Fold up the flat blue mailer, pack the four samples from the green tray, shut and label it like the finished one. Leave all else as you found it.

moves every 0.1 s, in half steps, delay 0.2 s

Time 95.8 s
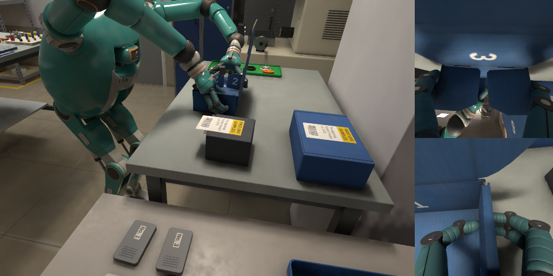C533 R520593444563576484475500403014t500486628i512516630m488516630e437507412 L521591496476553419596500472126t500584639i512419642m488415639e503532605

R501512494t500507497i500493497m500492497 Lt500497502
R501508494t500512494i500489495m500489495 Li500503502
R503504495 Li500504502
Rt500512493 Lt500497502m500502501
Ri500489495m500489494 Lt500499501i500502501m500501501
R502504496m500488494 Lt500499500i500501500
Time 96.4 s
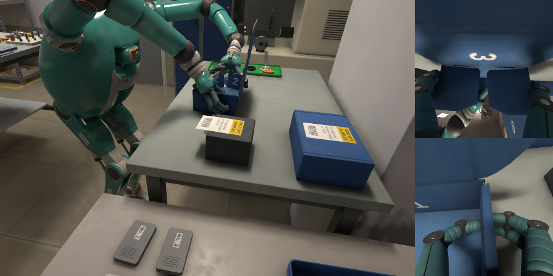C533 R520593444563576484475500403009t500489628i512515630m488515630e437507412 L521591496476553419596500472126t500585639i512418642m488415639e503532606

Rt500510493i500489495 Lt500499500m500500501
Li500501500m500501500
hold
Rt500510494i500489495m500488495 Lt500497502i500503502m500503502
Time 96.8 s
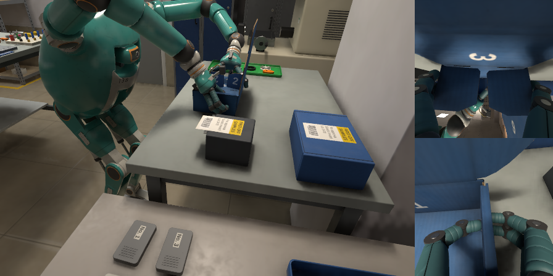C533 R520593444563576483474500403006t500490628i512513630m488514630e437507412 L521591496476553419596500472126t500586639i512417641m488413639e503532606

R503508497 Lt500494503i500506503m500505503
R502512499t500510493 Lt500493504i500507504m500507504
R500518497i500489494e502510496 Lt500495503i500506503m500506503
R500524497 Lt500497502i500504502m500504502
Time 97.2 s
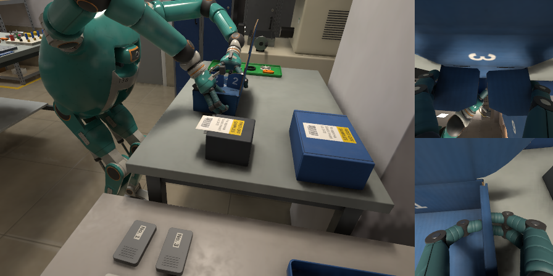C533 R520593444563576483474499403005t500491628i512513630m488513631e437507412 L521591496476553419596500472126t500584640i512418642m488414639e503532606

R499528496 Lt500499501i500503501m500503501
R499532496 Lt500499500i500502500m500502500
R499534496 Lt500499500i500501500m500501500
Lt500499500m500499500
Lt500497502i500503502m500502502
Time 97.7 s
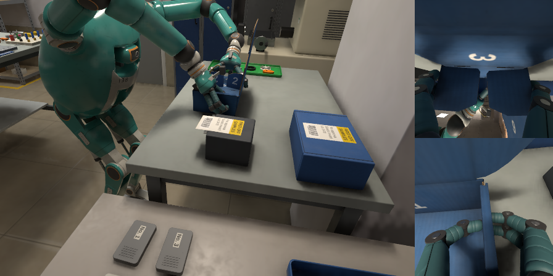C533 R520593444562576483474499403005t500491628i512513630m488513631e438507413 L521591496476553419596500472126t500585639i512418641m488414638e503532605

Lt500494503i500506503m500506503
Lt500492504i500508504m500508504
R503502497500500500500
Lt500494503m500506503
hold
Lm500504502
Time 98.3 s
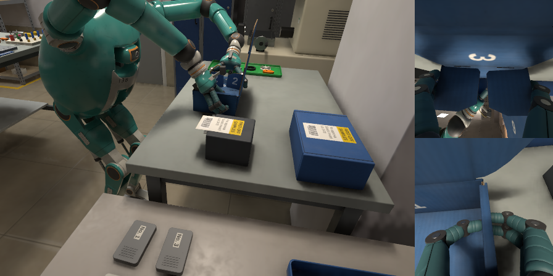C533 R520593444560578482473498404004t500491627i512512630m488513631e438506414 L521591496476553419596501472126t500583640i512419642m488416640e503532606

hold
R500500500500500500500
hold
hold
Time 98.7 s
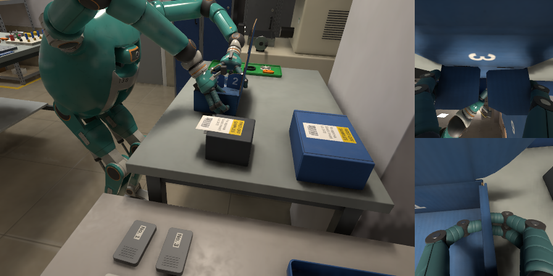C533 R520593443561577482474499403004t500491627i512512630m488513631e438506414 L521591496476553419596500472126t500583640i512419643m488417640e503532606

hold
R500500500500500500500
hold
hold
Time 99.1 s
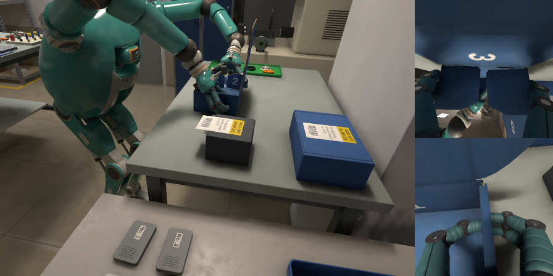C533 R520593443560578482474498403004t500491627i512512630m488513631e438506414 L521591496476553419596500472126t500583640i512419643m488417640e503532606

hold
Rt500509494i500490495 Lt500496502i500505502
R499512498501500494500t500504497i500495498m500495497 Lt500499501i500503501m500502501
R496530498501498489500t500499500i500500501m500500501 Lt500500501i500502501m500501501
R494534499501498492500t500498500i500502500m500502500 Lt500501500i500501501m500499500
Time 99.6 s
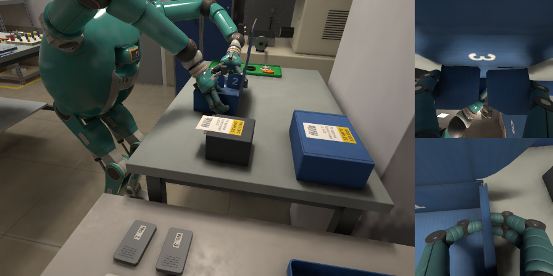C533 R520593443561577482474498403004t500491627i512512630m488513631e438506413 L521591496476553419596500472126t500583640i512419642m488417640e503532606

Rt500497500i500502500m500502500 Li500501500m500498499
Ri500501499 Li500501500
Lt500498501i500502501m500501500
Rt500499500 Lt500501499i500498498m500500501
